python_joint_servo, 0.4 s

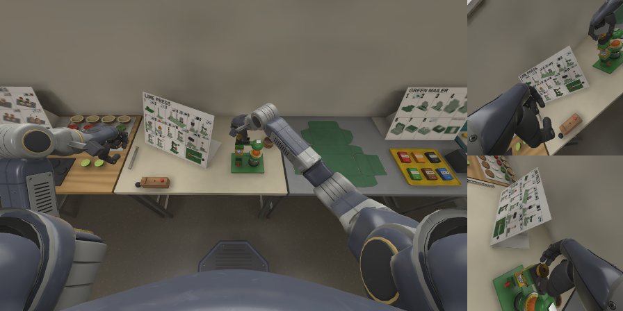R joints 17 42 -56 73 31 -62 4, 580 -26 244, 0 -1 -100, 84 54 -1, 31, tips 14 23 124, 23 69 125, 6 69 125, -10 40 62, -21 40 55. L joints 89 42 -61 117 55 -92 -8, 401 358 382, 0 0 -100, -98 17 0, 12, tips 17 -28 106, 17 -66 108, 6 -43 74, -10 -41 66, -22 -39 60. Torso joints 820. Base. Head 0 58. Camera 102 1 847, 53 0 -85, 0 -100 0
right.servo_j([0.293, 0.740, -0.977, 1.279, 0.546, -1.083, 0.070])
right.gripper.move(0.031)
right.move_thumb(0.014, 0.023, 0.124)
right.move_index(0.023, 0.069, 0.125)
right.move_middle(0.006, 0.069, 0.125)
right.move_ring(-0.010, 0.040, 0.062)
right.move_little(-0.021, 0.040, 0.055)
left.servo_j([1.559, 0.736, -1.060, 2.040, 0.968, -1.614, -0.144])
left.gripper.move(0.012)
left.move_thumb(0.017, -0.028, 0.106)
left.move_index(0.017, -0.066, 0.108)
left.move_middle(0.006, -0.043, 0.074)
left.move_ring(-0.010, -0.041, 0.066)
left.move_little(-0.022, -0.039, 0.060)
torso.move(0.820)
base.move(0.000, 0.000, 0.000)
head.move(0.001, 1.011)

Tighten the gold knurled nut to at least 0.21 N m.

right.servo_j([0.235, 0.936, -0.932, 0.907, 1.229, -1.209, -1.006])
right.move_thumb(0.015, 0.024, 0.125)
right.move_index(0.023, 0.070, 0.125)
right.move_middle(0.007, 0.070, 0.125)
right.move_ring(-0.010, 0.040, 0.066)
right.move_little(-0.021, 0.038, 0.059)
left.move_middle(0.006, -0.044, 0.074)
left.move_little(-0.022, -0.039, 0.059)
